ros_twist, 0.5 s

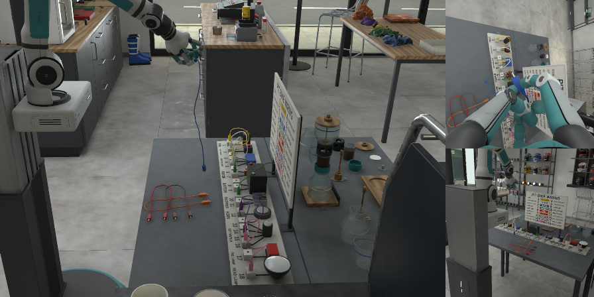R 571 211 510, 58 38 -72, 58 -81 5, 38, tips 0 28 99, 12 -2 143, 16 21 108, -16 21 108, -11 -3 142. Base. Camera 561 -1636 1022, 6 90 -44, 100 -6 2

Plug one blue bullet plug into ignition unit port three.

twist: {linear: {x: -0.103, y: 0.040, z: -0.026}, angular: {x: -0.25, y: -0.13, z: 0.46}}
gripper: {position: 0.038}
thumb: {thumb_x: 0.000, thumb_y: 0.000, thumb_z: 0.000}
index: {index_x: 0.000, index_y: 0.000, index_z: 0.000}
middle: {middle_x: 0.000, middle_y: 0.000, middle_z: 0.000}
ring: {ring_x: 0.000, ring_y: 0.000, ring_z: 0.000}
little: {little_x: 0.000, little_y: 0.000, little_z: 0.000}
cmd_vel: {linear: {x: 0.000, y: 0.000}, angular: {z: 0.000}}
